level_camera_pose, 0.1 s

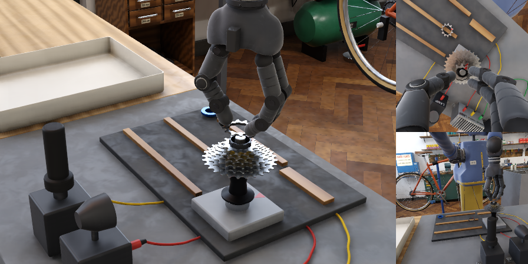R 69 439 869, 0 100 0, 90 0 -45, 26, tips 0 -25 175, 15 24 177, -15 24 177. Camera 630, 0 47 88, 100 -1 0
R517610467500600500590500455026t500500500i500500500m500500500

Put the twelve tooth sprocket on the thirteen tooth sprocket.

R518613467500600500589500455011t500506498i500495499m500495499
